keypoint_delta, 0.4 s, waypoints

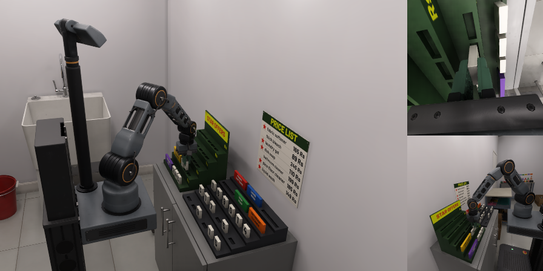R -53 858 1544, 0 100 1, -93 0 -35, 11. Base. Camera 978, 2 42 91, 100 -4 0

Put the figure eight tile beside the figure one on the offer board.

R500504500489499496509499504 B500500500
